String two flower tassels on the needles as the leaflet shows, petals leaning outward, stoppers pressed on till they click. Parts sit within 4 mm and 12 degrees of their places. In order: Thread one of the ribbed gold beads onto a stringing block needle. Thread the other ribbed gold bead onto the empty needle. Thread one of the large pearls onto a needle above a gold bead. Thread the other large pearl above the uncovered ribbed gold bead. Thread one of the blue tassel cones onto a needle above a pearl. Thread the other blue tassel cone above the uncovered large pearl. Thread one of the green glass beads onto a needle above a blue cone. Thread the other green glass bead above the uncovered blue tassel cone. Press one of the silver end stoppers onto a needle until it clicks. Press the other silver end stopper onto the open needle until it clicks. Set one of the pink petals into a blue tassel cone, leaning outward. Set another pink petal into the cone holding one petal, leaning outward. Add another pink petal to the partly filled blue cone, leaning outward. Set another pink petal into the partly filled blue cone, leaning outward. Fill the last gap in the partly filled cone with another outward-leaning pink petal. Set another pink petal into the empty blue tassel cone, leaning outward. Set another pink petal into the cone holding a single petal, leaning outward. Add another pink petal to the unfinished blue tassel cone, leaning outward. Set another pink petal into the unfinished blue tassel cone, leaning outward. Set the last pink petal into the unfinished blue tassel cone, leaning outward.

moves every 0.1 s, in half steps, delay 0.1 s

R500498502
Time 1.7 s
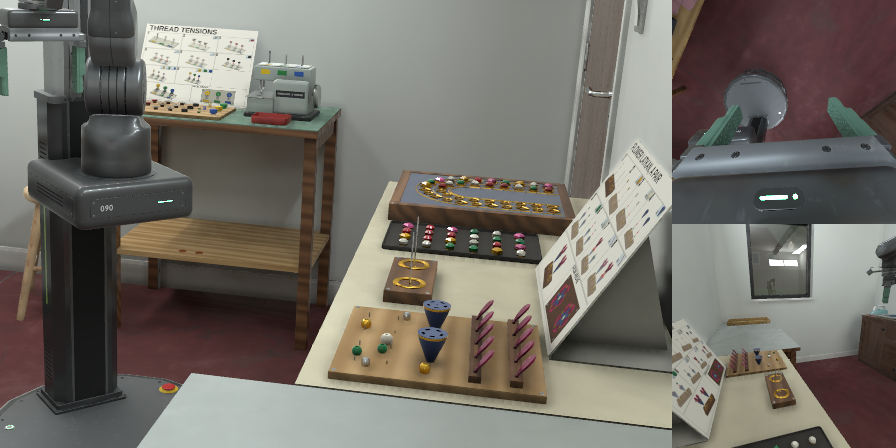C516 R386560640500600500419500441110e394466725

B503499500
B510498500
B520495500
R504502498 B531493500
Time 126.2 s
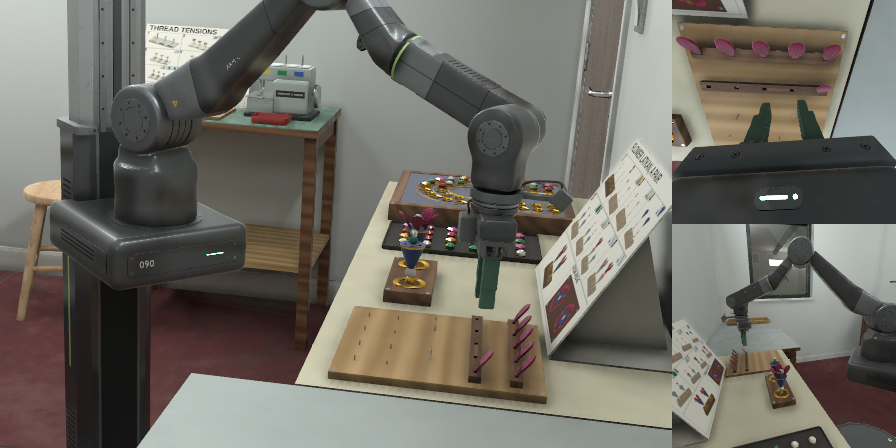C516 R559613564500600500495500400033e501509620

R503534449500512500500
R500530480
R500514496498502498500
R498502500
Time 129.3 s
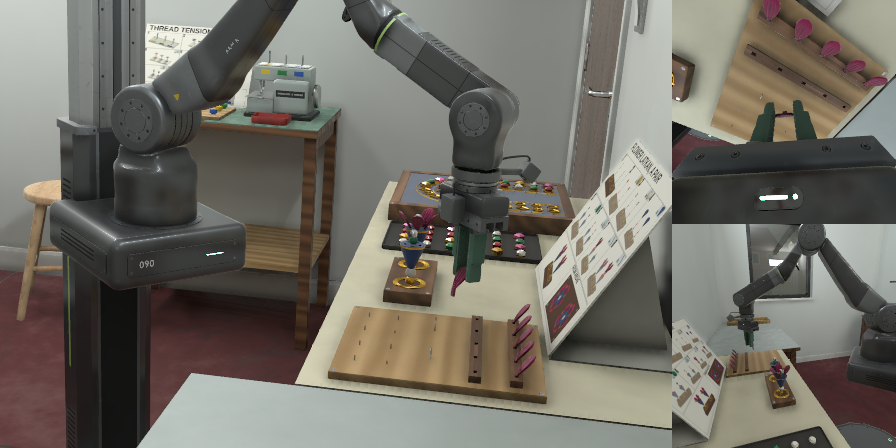C516 R553608591500600500554500416023e495493636

R477474621500438500500
R477474621500438500500
R477474621502438500500
R479474620502438500500
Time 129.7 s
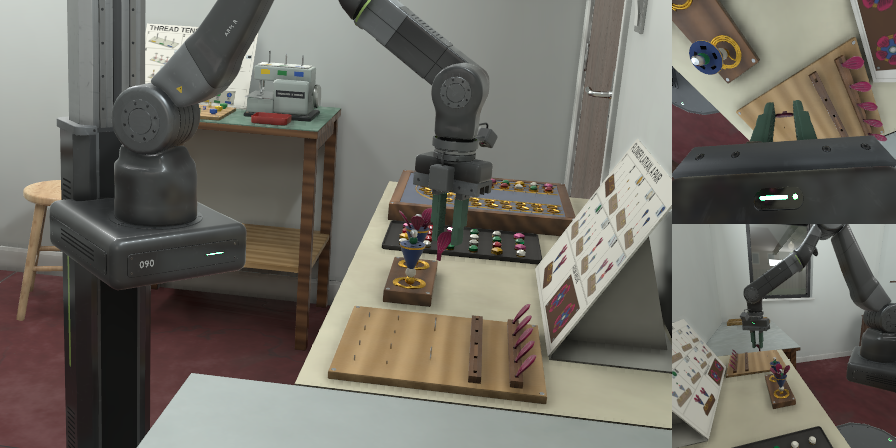C516 R549603614500600499584499446023e489485648

R479476620500436502500
R477476621500436502500
R477476621502438500500
R479478618502438500500
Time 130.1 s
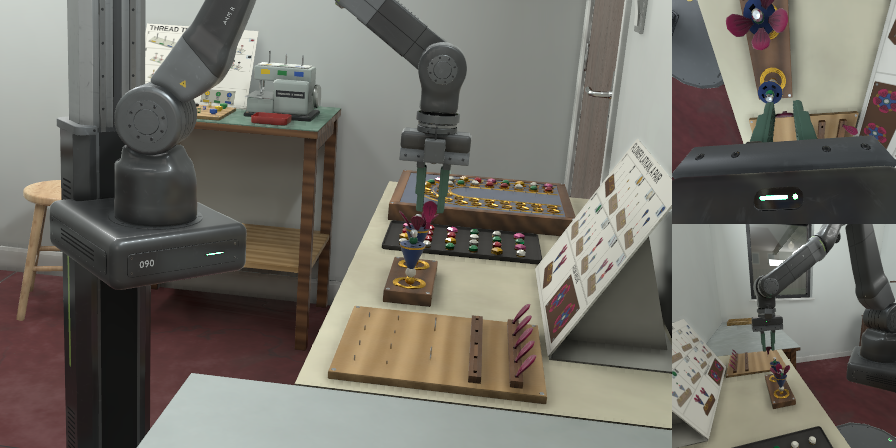C516 R544598644500600499600500497023e479476665

R479482618502438500500
R480490614502442500500
R484512588502454500500
R489532559502470500500
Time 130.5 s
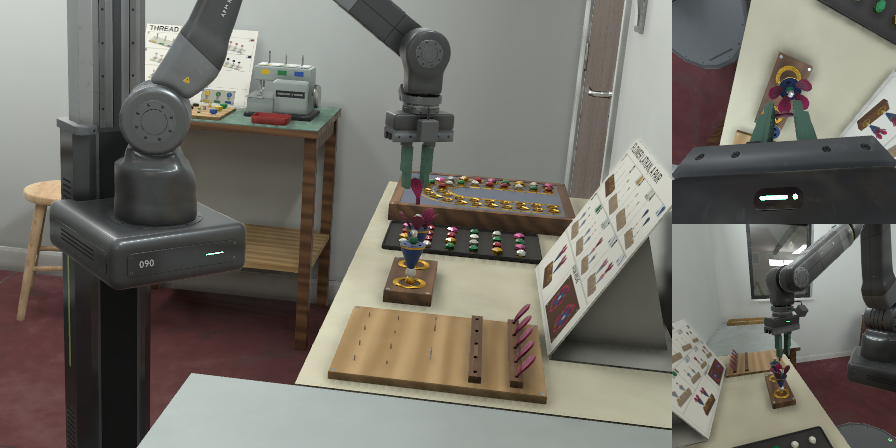C516 R540596666500600499593500536023e474474673

R495536529502486500500
R497530508500496500500
R498516498
R500504498500500500500
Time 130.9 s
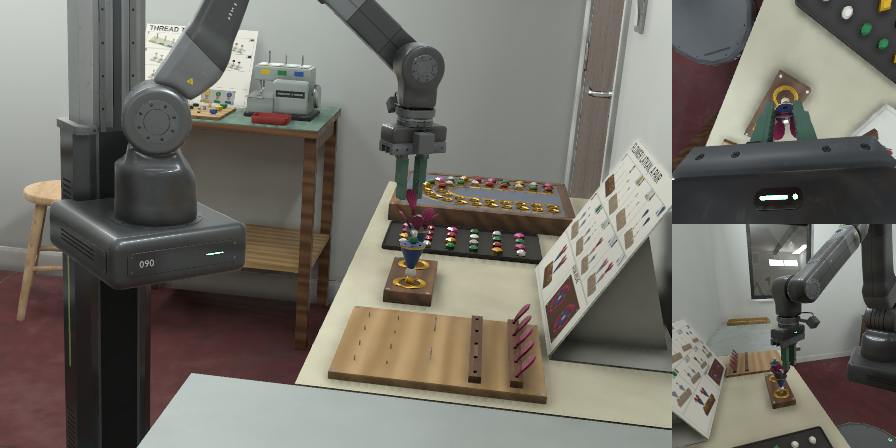C516 R539603672500600500589500545023e477476677

hold
hold
hold
R498504498
R498508498
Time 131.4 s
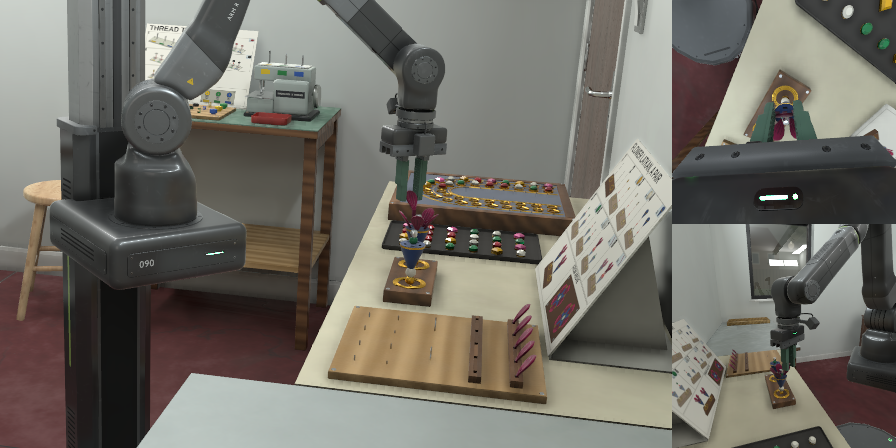C516 R540603672500600500589500545023e478476677

R500510498
R500510498
R500510498
R498510500
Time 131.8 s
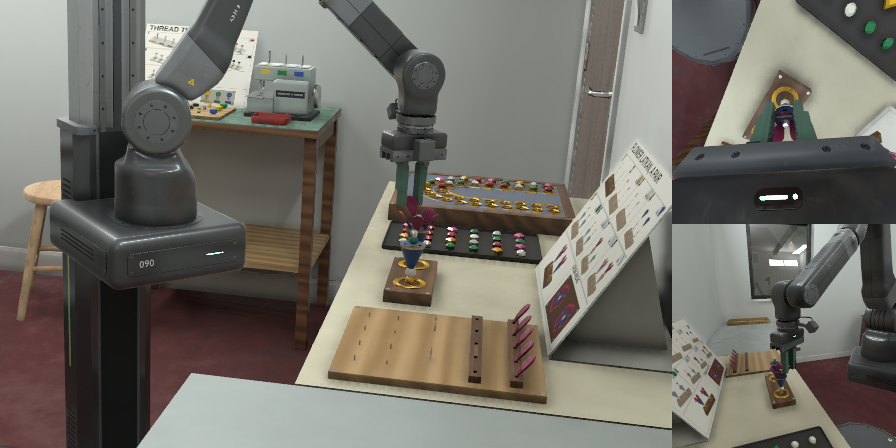C516 R540606671500600500589500545023e480477677

R498510500
R498510500
R498510498
R498510498
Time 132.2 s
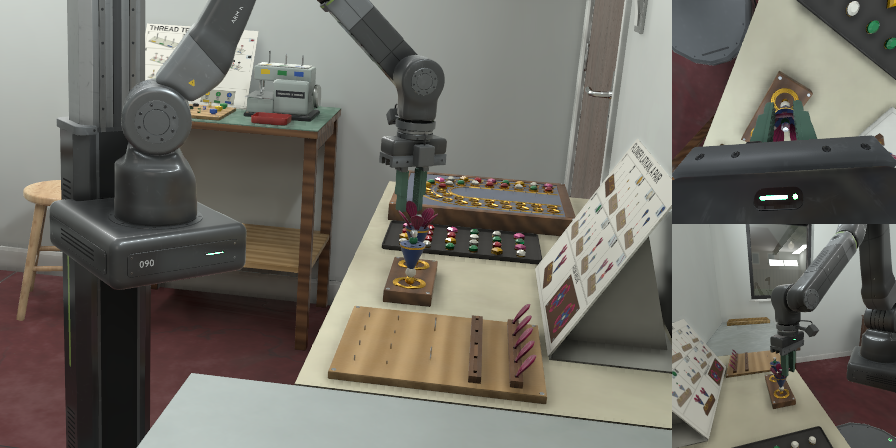C516 R540609671500600500589500545023e481478678

R500510500
hold
R498500500
hold
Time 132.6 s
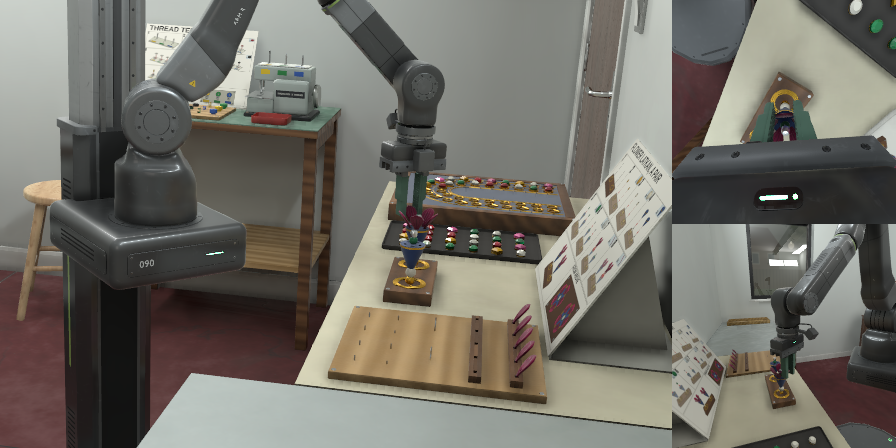C516 R540610671500600500589500545023e483479678

hold
R498498498500500500510
hold
hold
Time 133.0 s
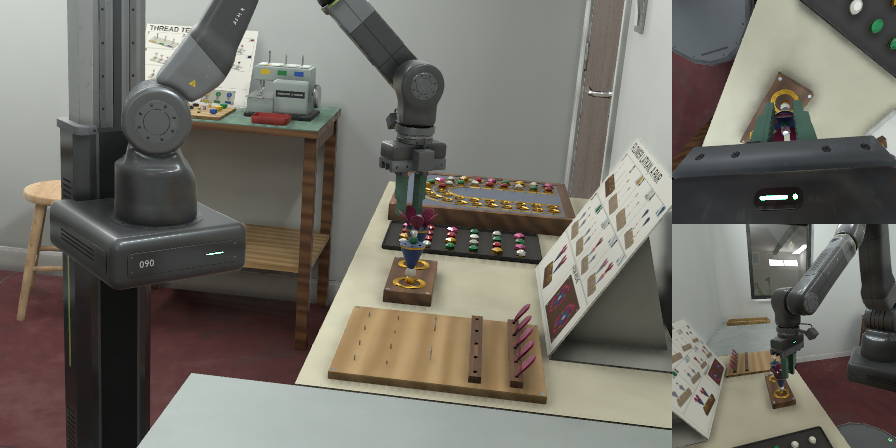C516 R540610671500600500589500545023e482479678

hold
hold
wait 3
R498482500
R502462496500504500500
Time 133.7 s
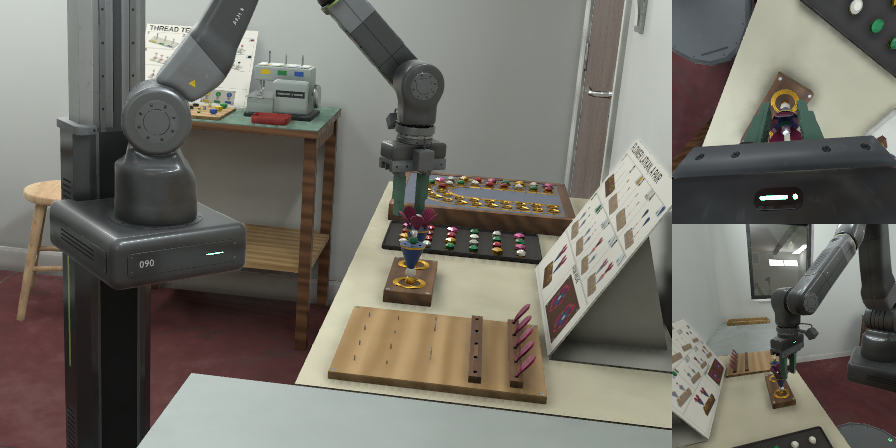C516 R540609671500600500589500545033e481478678

R512452475500522500500
R527458447500544500500
R543480422500566500500
R553506403500584500500
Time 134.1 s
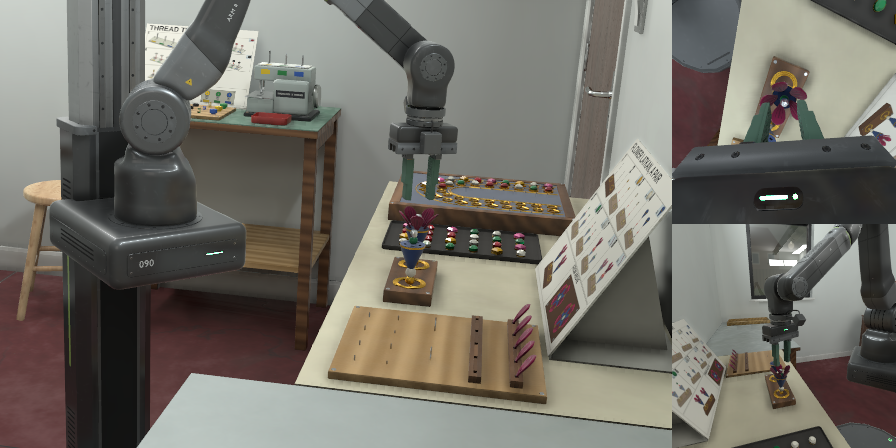C516 R546601661500600500599500515033e481477672

R558520392500592500500
R558522390500592500500
R558522392500592498500
R559522394498592498500
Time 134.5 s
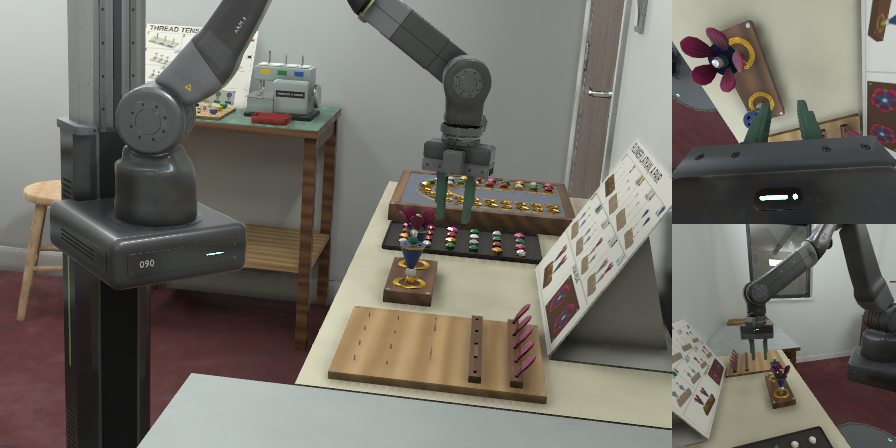C516 R558605640500600501589501455033e490484664

R559524394498590500500
R557524394500590500500
R557524394500592498500
R555526399498590498500
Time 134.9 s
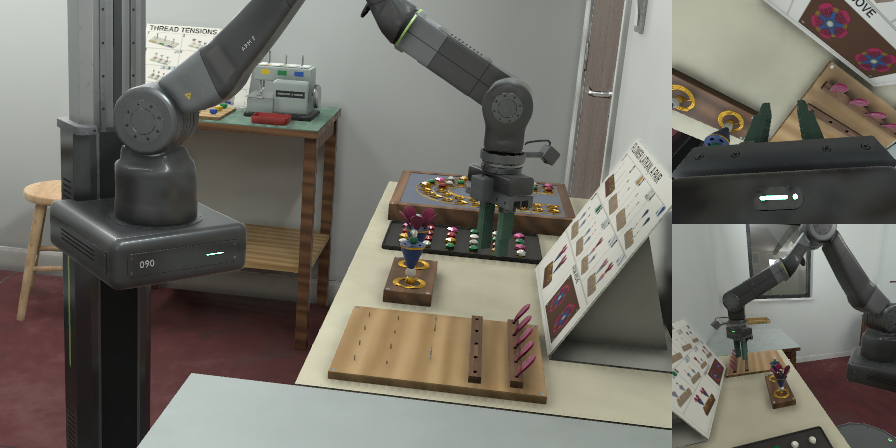C516 R573611613500600501531501405033e505499648

R546532411498576500500
R536538430498560500500
R520534460500536498500
R507526487500514498500
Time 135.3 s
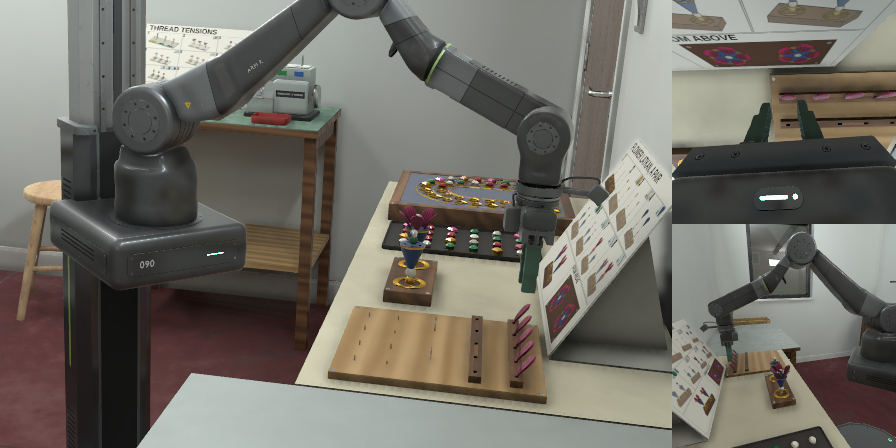C516 R581618598499600500487500401033e512510640

R500512498
hold
hold
R498514500
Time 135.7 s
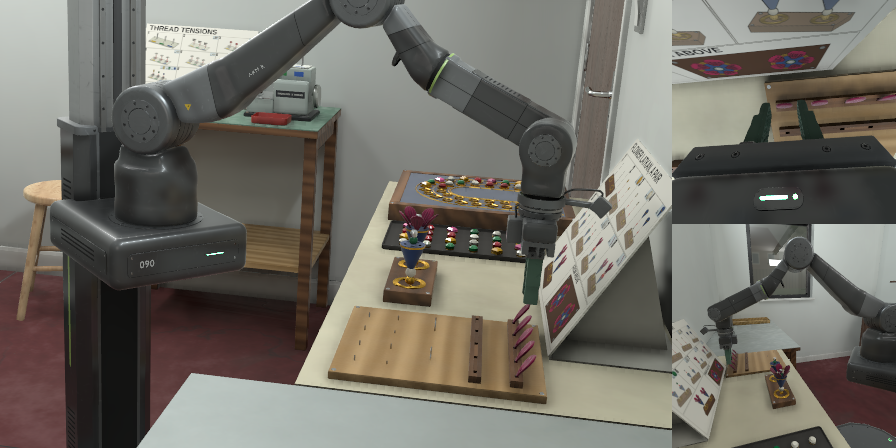C516 R581621598500600500484500401033e513513638

R498530500
R498530500
R496520500
hold
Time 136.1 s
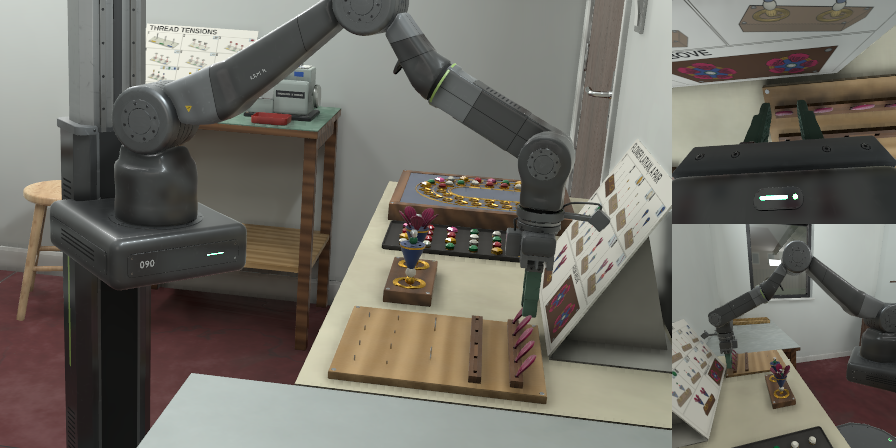C516 R581627598500600500484500401033e515517638

R498500500
hold
R498498500500500500485
hold
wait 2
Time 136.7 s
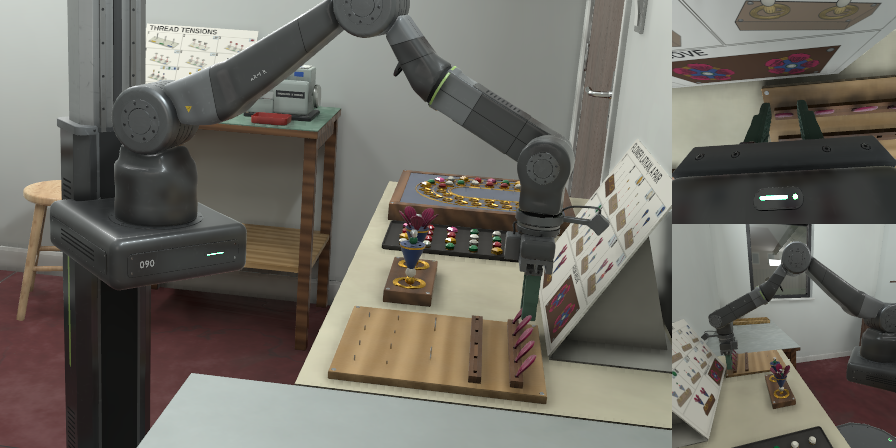C516 R581627598500600500484500401033e515517638

hold
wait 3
R498480502
R496458502500504500500
R485440511500520498500
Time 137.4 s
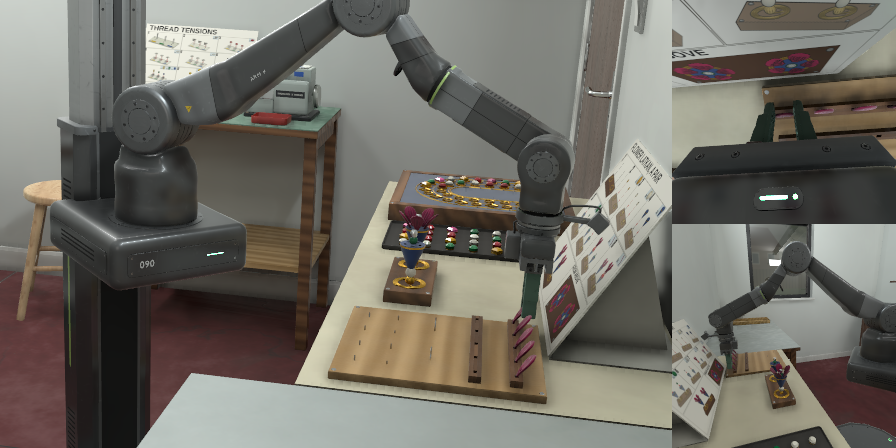C516 R581625598500600500484500401023e514514638

R472434521500540500500
R460444528500558500500
R457462532500568500500
R455472534500570500500
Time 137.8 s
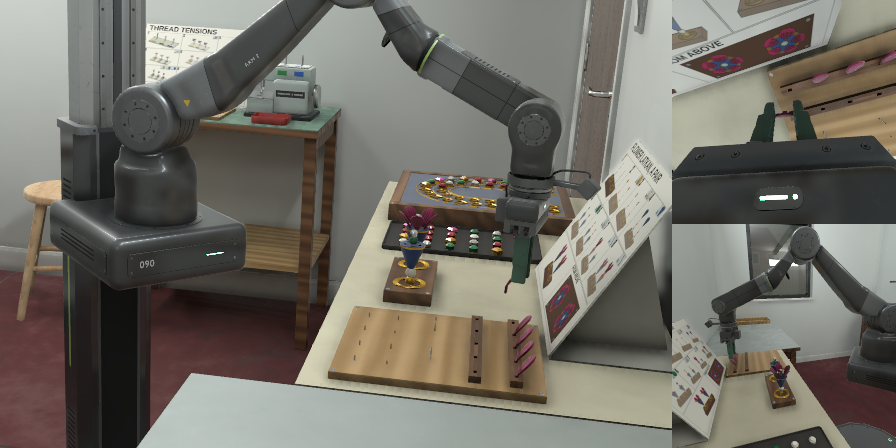C516 R575613602501600500451500413023e506502643

R455478536498570498500
R455480534498572498500
R455480534500572498500
R455482534498572500500
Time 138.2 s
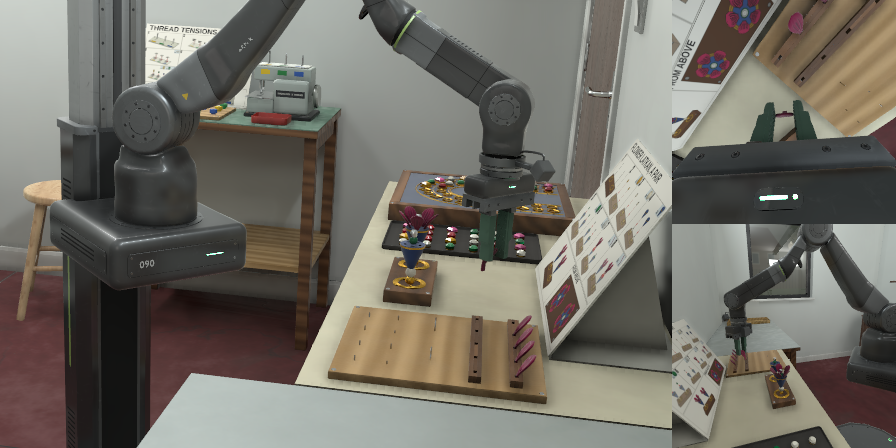C516 R566608610501600498413500451023e499493648

R453482534498572500500
R453482532498572500500
R453482532498572500500
R455482534498572500500
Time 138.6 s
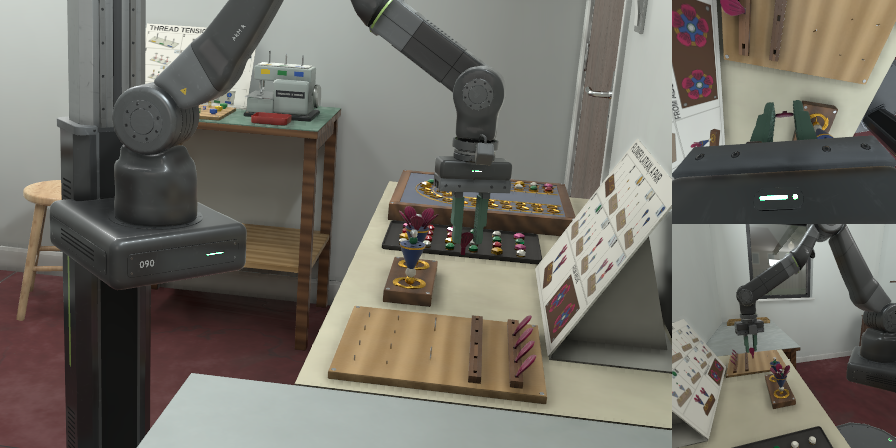C516 R557605617500600496400500497023e493487651

R455482534498570500500
R453482534498570502500
R453484534498572502500
R453484534498572502500
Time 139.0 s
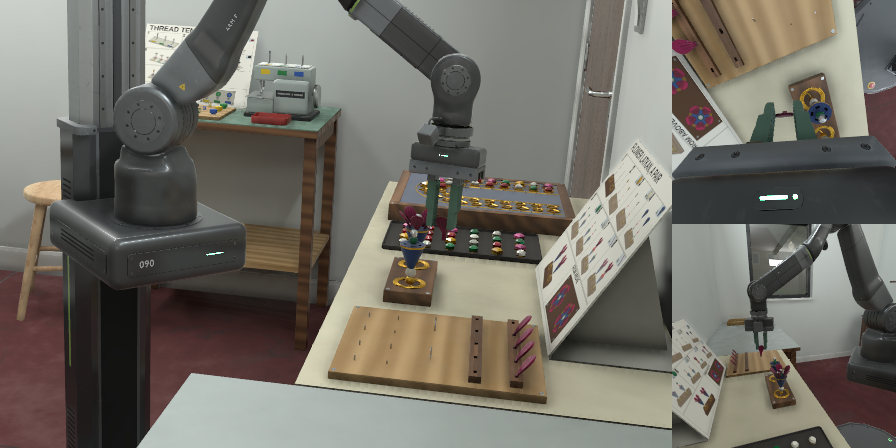C516 R546601625497600495416500555023e484480657

R453484534498572502500
R453488534498572502500
R455494534498570502500
R463508530500558502500
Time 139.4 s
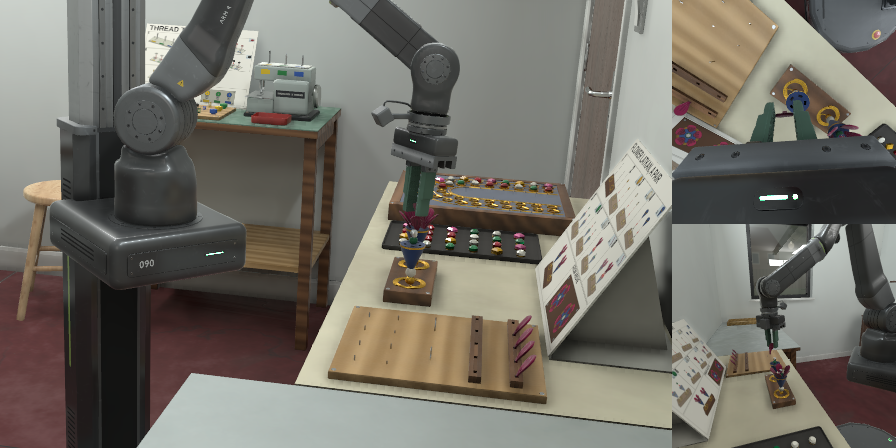C516 R536598633493600497458500591023e477476661

R470520523500546502500
R483526512500526500500
R492528503
R498518500
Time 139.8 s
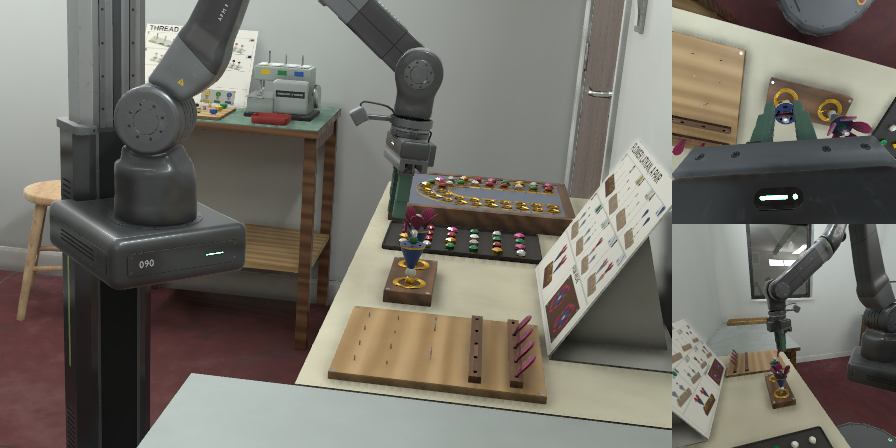C516 R531603637492600499484500599023e479477661

R498504500500500500500
hold
hold
R498502500501500490500
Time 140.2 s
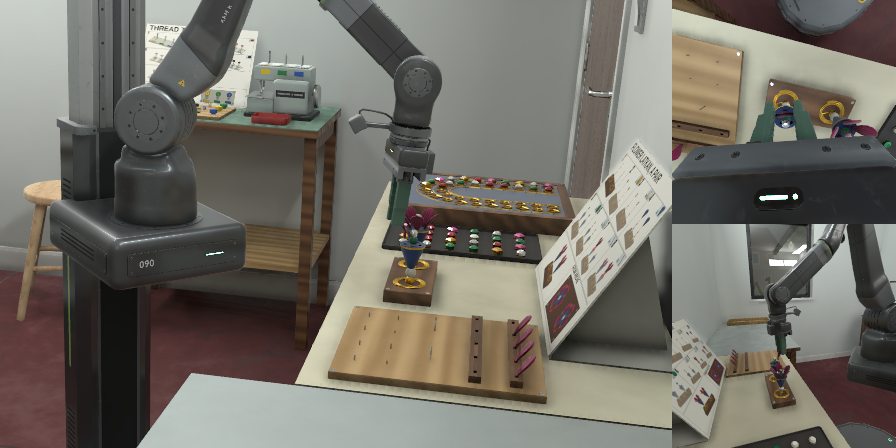C516 R531604637491600499484500599023e479477661

R498506500502500482500
hold
R496500498502500496500
hold
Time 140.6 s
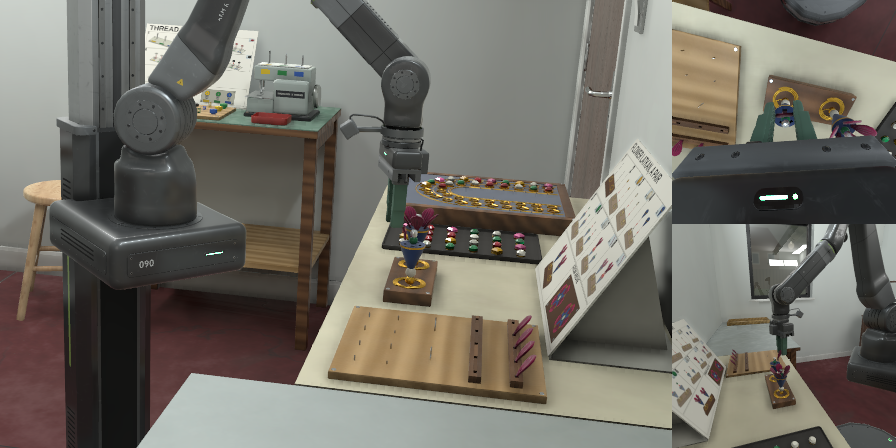C516 R531605637499600500484500599023e477476661

hold
R498500500
R498504500
R498508500
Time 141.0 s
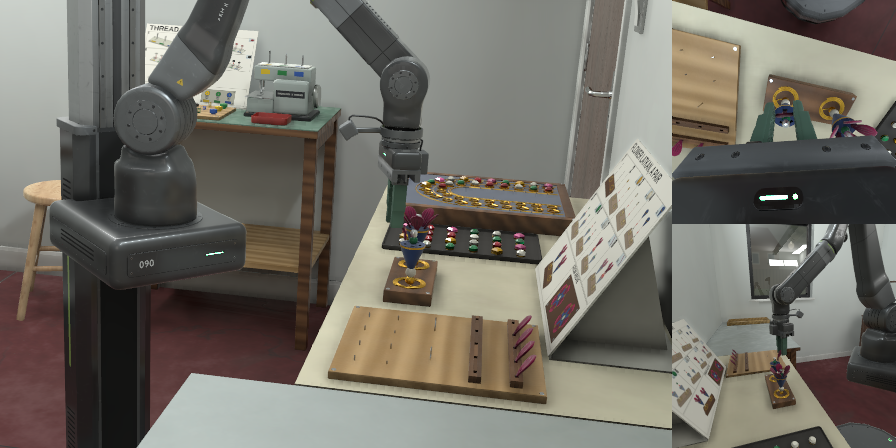C516 R531606637500600500484500599023e477476661

R498510500
R498510500
R498510500
R498510500
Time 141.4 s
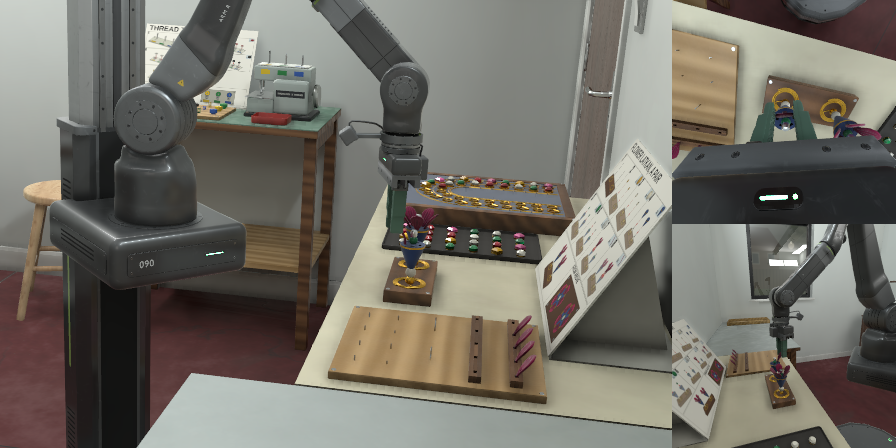C516 R531608637500600500484500599023e479477661

R498510500
R498506500
hold
hold
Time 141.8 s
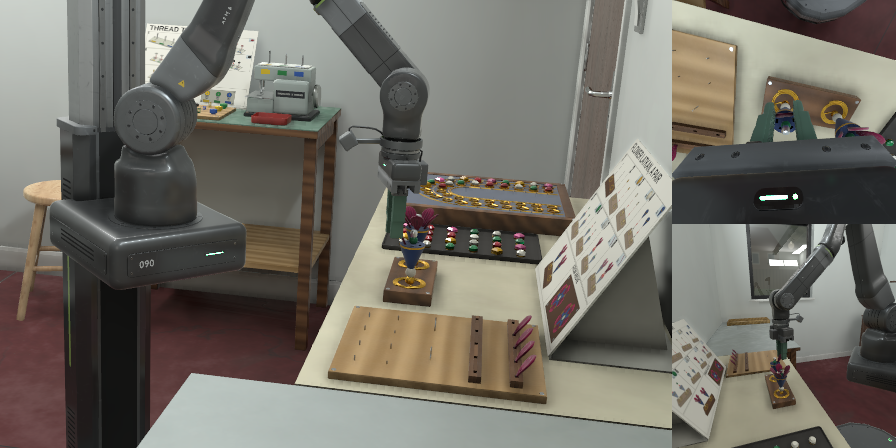C516 R531610637500600500484500599023e480478660

hold
R498500498500500500510
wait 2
R498498500
hold
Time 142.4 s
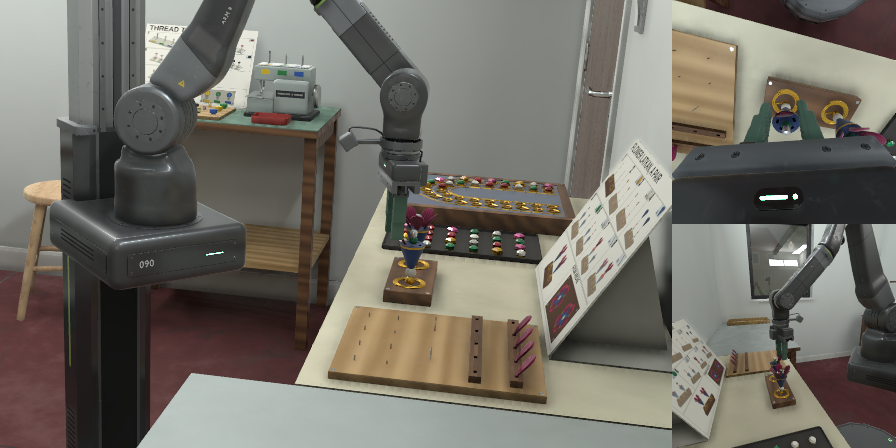C516 R531610637500600500484500599033e481478660

hold
R498480500
R500460498500496500500
R512454483500472498500
R529460465500446500500
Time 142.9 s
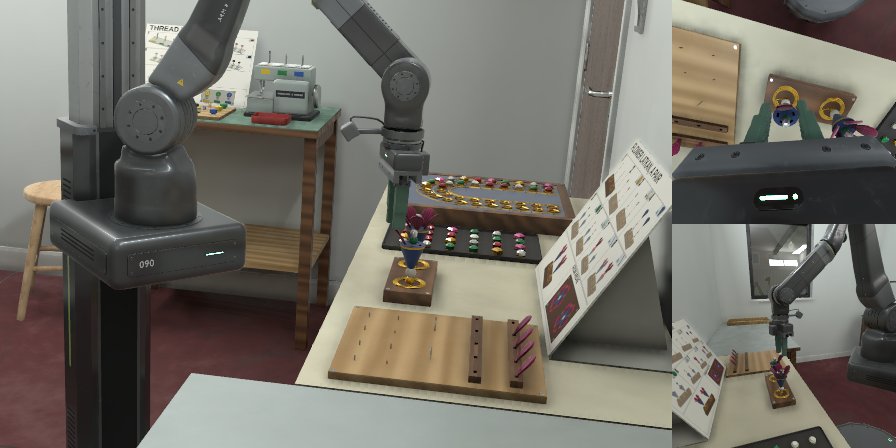C516 R533603635500600500476500597033e477475660

R546478450500424500500
R553500441500408500500
R557514439500402500500
R557518439500400500500
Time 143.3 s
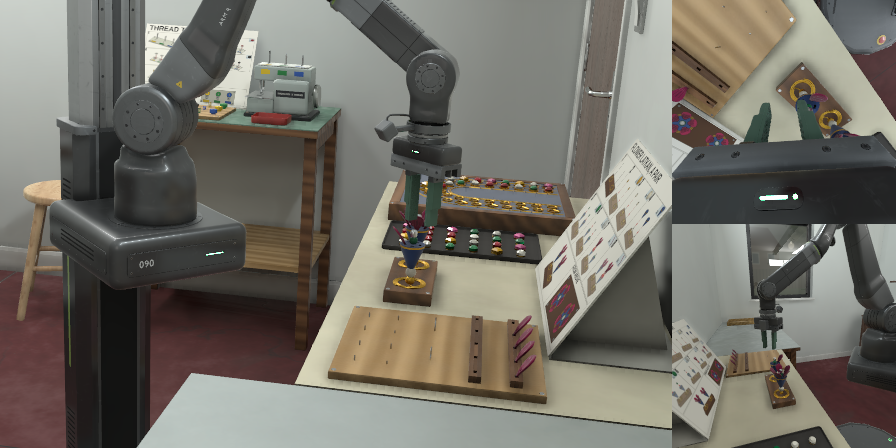C516 R544602623500600500422500562033e484480654

R555518439500400500500
R555518439500400498500
R556518437500402498500
R554518437498402498500
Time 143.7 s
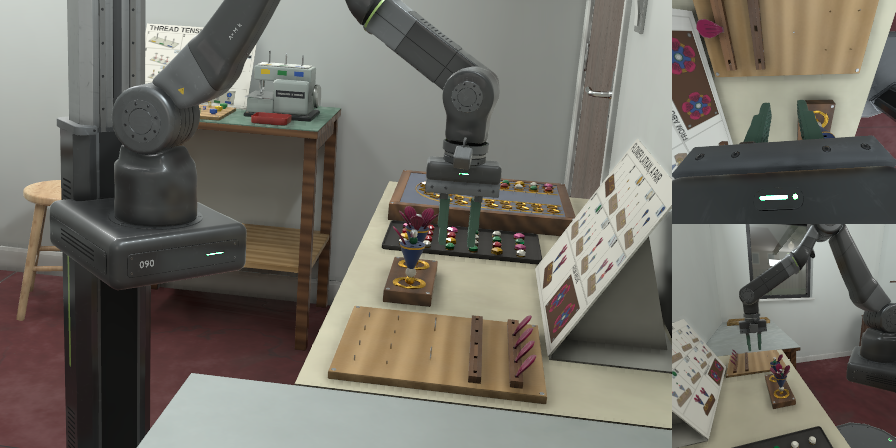C516 R555606611500600501400500500033e492487648

R555518439498400498500
R555518439500400500500
R557520439500400500500
R555524441500402498500
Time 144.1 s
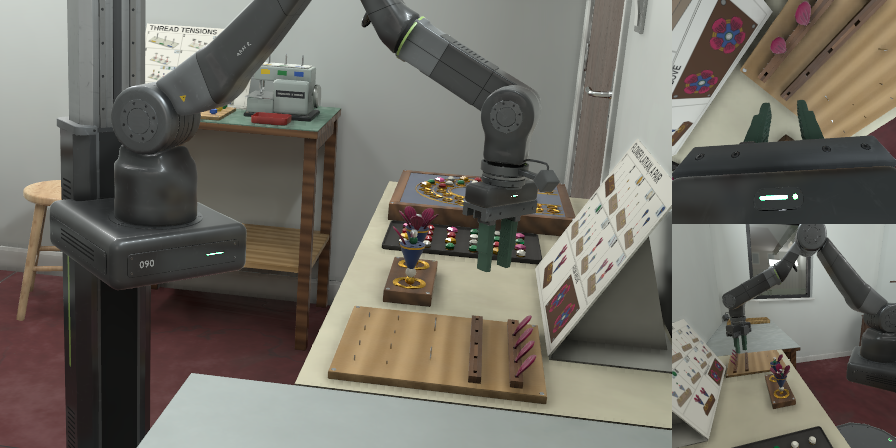C516 R568611597499600500427500431033e502499640

R547530445500412498500
R540536456500428498500
R524534474498456498500
R509526489498480500500
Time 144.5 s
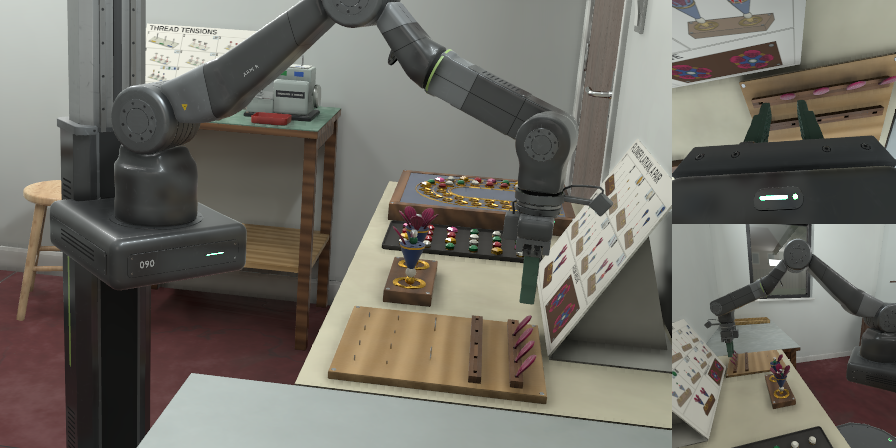C516 R579619586500600500481500402033e512515632

R500512496
R498504500
R498498500500500498500
hold
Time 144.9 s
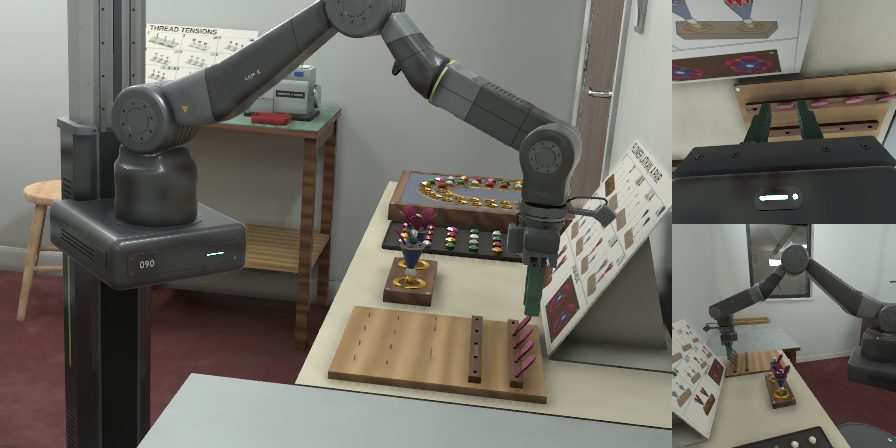C516 R579621585500600500484500401033e513517632

hold
R496514500
R496530500
R498530500
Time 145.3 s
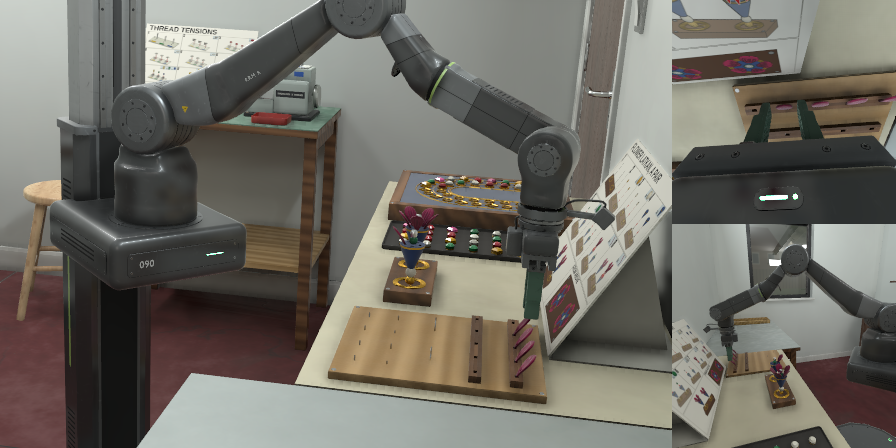C516 R579623585500600500484500401033e513517631

R498520500
hold
hold
R498498500500500500485
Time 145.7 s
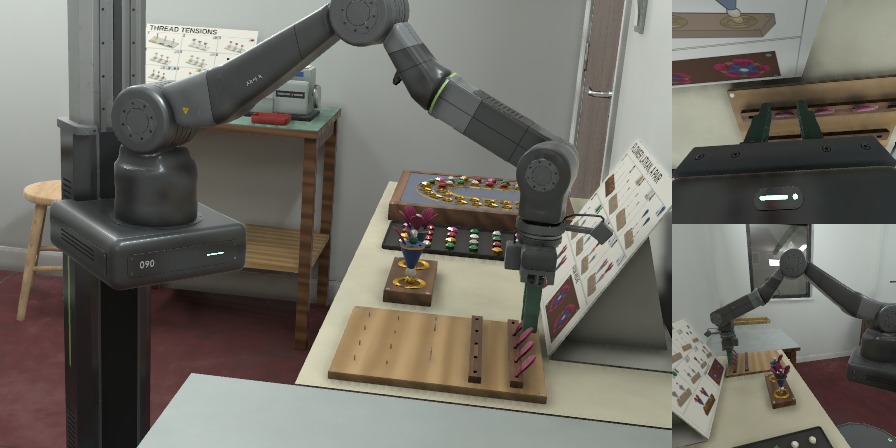C516 R579627585500600500484500401033e514520631

hold
hold
hold
hold
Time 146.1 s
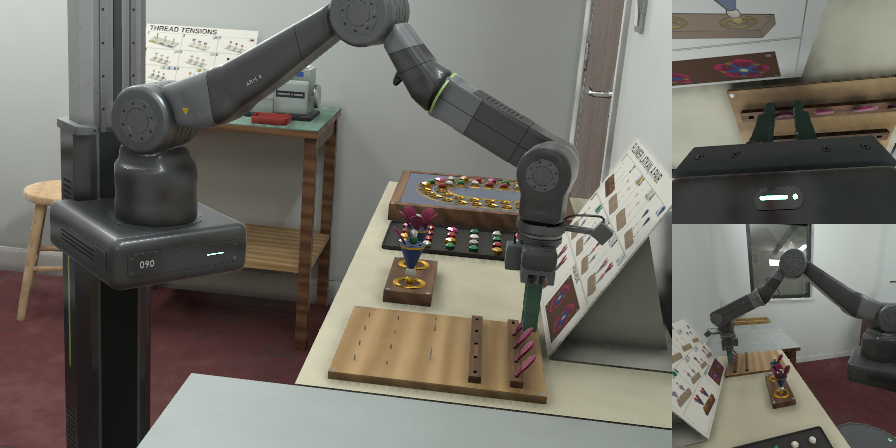C516 R579627585500600500484500401023e514520631

hold
R498480500
R494458505500502500500
R480434520500518500500
R465420537500536500500
R451428553500552498500
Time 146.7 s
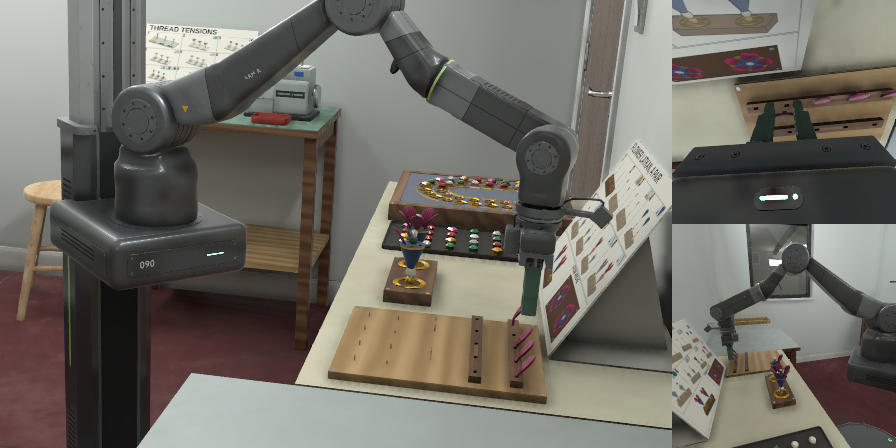C516 R577617588500600500475500403023e509509635

R438448564500564498500
R434460570500570498500
R434464570498572498500
R434466568498572498500
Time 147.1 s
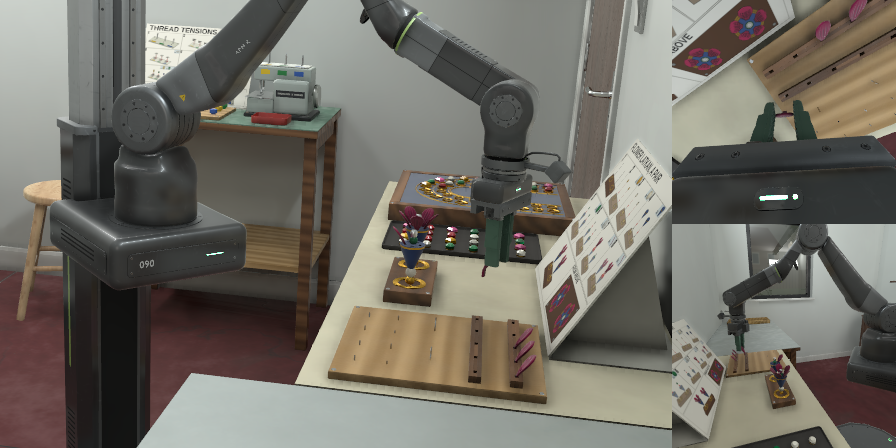C516 R564606602502600498432500427023e497492645

R434466568498570498500
R434466570498570500500
R434468568498570500500
R436476566498568500500
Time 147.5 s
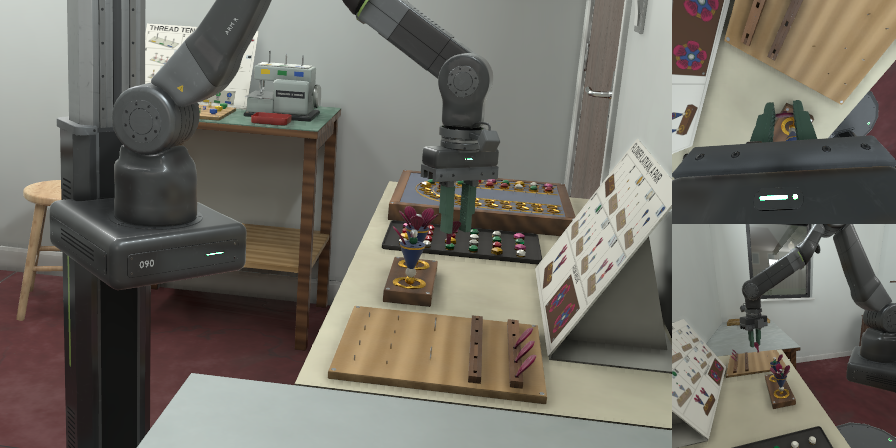C516 R550599618501600495404500472023e484480654

R441486560498562500500
R456510544498546500500
R472532527498528500500
R487540511500514500500
